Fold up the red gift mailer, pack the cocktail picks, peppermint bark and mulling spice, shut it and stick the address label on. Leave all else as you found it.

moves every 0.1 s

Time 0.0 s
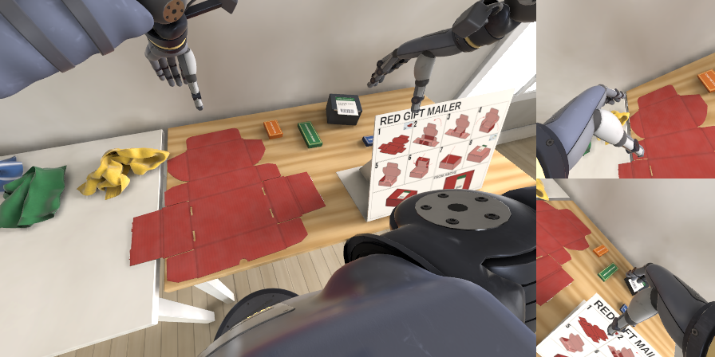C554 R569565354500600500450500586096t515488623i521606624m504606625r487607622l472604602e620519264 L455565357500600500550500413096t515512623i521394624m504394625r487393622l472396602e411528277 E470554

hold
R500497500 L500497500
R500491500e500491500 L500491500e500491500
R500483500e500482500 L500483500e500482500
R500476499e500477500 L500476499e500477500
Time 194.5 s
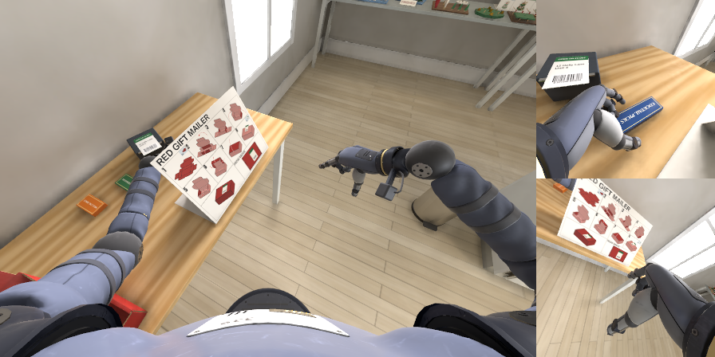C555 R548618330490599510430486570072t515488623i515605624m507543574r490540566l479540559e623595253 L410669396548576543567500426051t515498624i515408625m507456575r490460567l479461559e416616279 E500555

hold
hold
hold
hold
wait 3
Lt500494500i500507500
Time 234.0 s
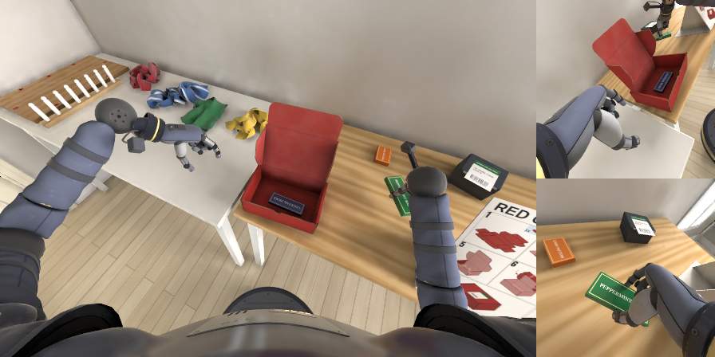C555 R607642330491596526598505519035t515511625i515577625m507545563r490542556l478542551e587628241 L453614343521597491414514452045t515495624i515412626m507457574r490460566l479461559e382594273 E500555

R483495487500481503500
R485496488500482504500
R486496489500482504500
R486496489499481504500
R485496489499481504500
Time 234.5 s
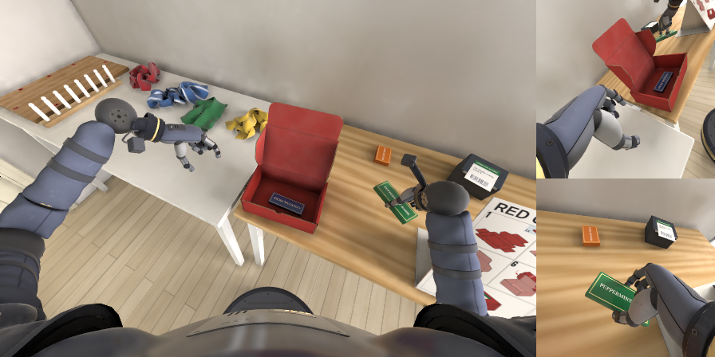C555 R598640324477595519586511551035t515511625i515577625m507545563r490542556l478542551e591626229 L453614343521597491414514452045t515495624i515412626m507457574r490460566l479461559e382594273 E500555

R483495490499482504500e512493486
R479495490499482504500e512493489
R473493490498481504500
R467492490497481503500
R458490490497483502500
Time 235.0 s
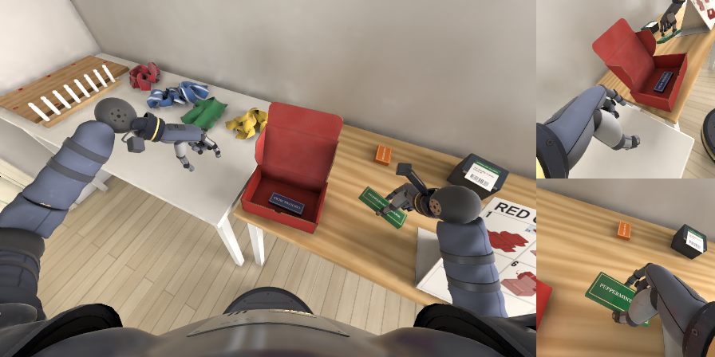C555 R583636318467594506563518576035t515511625i515577625m507545563r490542556l478542551e596622225 L453613343521597491414514452045t515495624i515412626m507457574r490460566l479461559e382594273 E500555

R452489490496484502500
R449488490496483502500
R448487491496483502500
R448487491496484502500
R448488492495484502500
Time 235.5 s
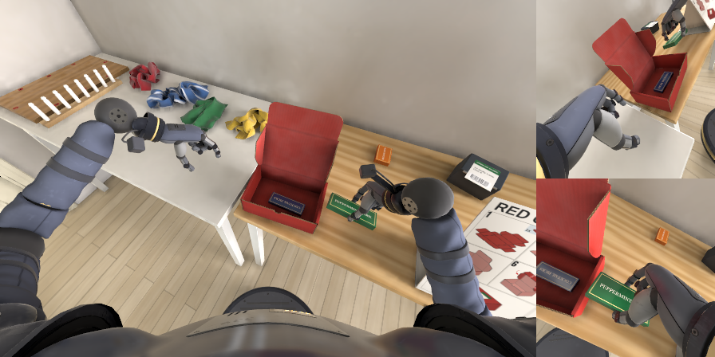C555 R556630312465593489538525589035t515511625i515577625m507545563r490542556l478542551e594624234 L453613343521597492414514452045t515495624i515412626m507457574r490460566l479461559e382594273 E500555

R447488494496485502500e493501536
R447489498498487501500e502494541
R448493506502493500500e497495542
R450498515505499498500e479502539
R452501523508503497500e465507534
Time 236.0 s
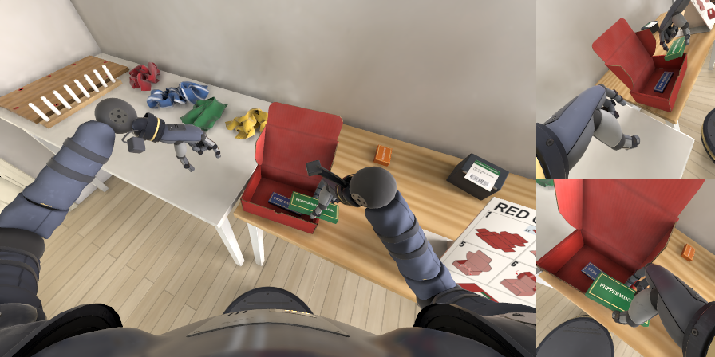C555 R528627315468594486525522594035t515511625i515577625m507545563r490542556l478542551e589624255 L453614343521597492414514452045t515495624i515412626m507457574r490460566l479461559e382594273 E500555

R454502526510506496500e462506529
R461502524510507496500
R470501519508505497500
R484501511505503499500
hold
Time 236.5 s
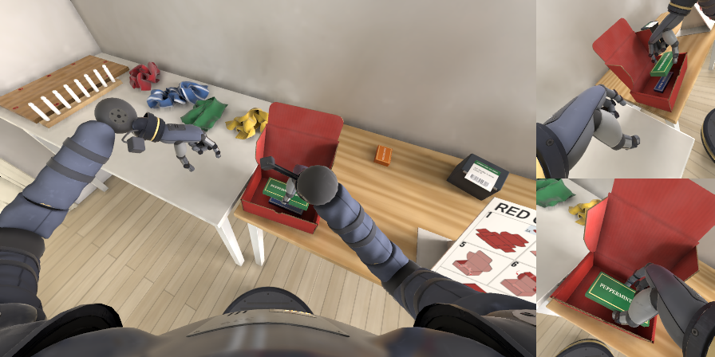C556 R513628325473596501534508594035t515511625i515577625m507545563r490542556l478542551e574626266 L453614343521597492414514452045t515495624i515412626m507457574r490460566l479461559e382594273 E500555

hold
hold
hold
hold
R501511503501501499500
R502522506503501498500
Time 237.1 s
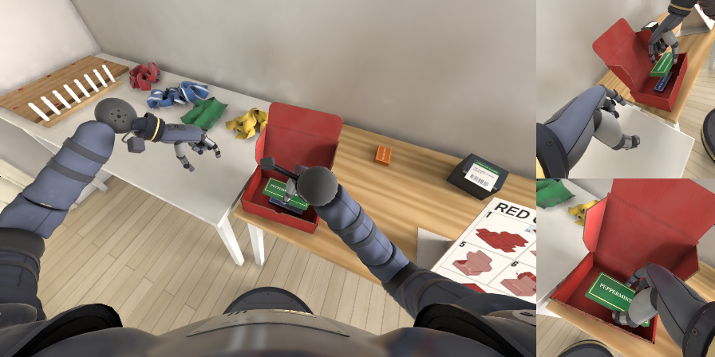C555 R514629326473596502535508593035t515511625i515577625m507545563r490542556l478542551e575626265 L453614343521597491414514452045t515495624i515412626m507457574r490460566l479461559e382594273 E500555

R502530507504502497500
R502531507504502496500
R502531506503501496500
R502529504502500497500t499512499r500501500e506500493
R501523503501500498500e505500496
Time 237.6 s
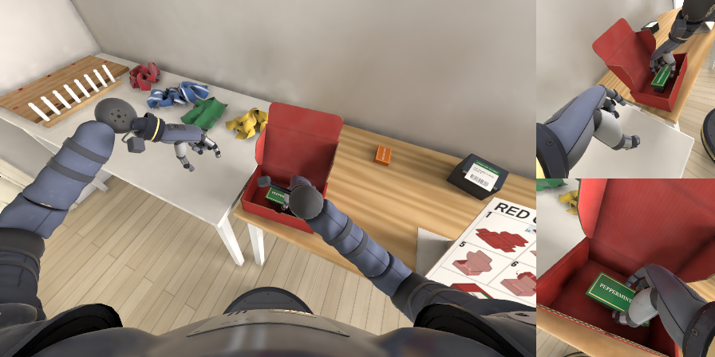C555 R515645329479598508537500593035t515511625i515577625m507545563r490542556l478542551e578627259 L453614343521597492414514452045t515495624i515412626m507457574r490460566l479461559e382594273 E500555

R500516501
R500508500
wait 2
R501500500t501509499i501491499
Rt500503500i500497500
R500500500t500499500i500501500
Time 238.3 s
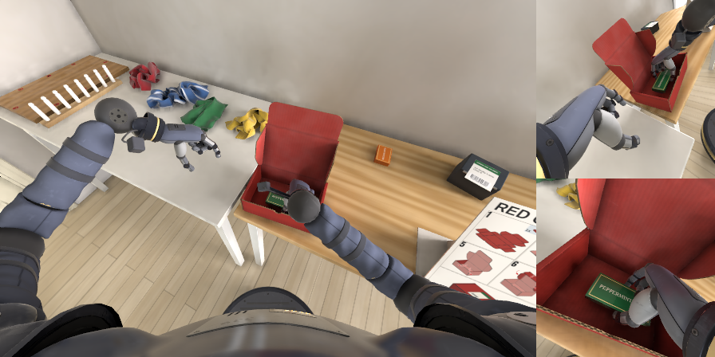C555 R515650330480598508537500593036t514510624i515578625m507545563r490543556l478542551e579627258 L453613343521597492414514452045t515495624i515412626m507457574r490460566l479461559e382594273 E500555

Rt500498500i500502500
R500500500500500499500t500497500i500503500
Rt500496500i500504500
Rt500490500i500513500m500499505r500500503l500498504
Rt501488500i500516500m500498507r500499504l500499503
Rt501492500m500499507r500498507l501498506
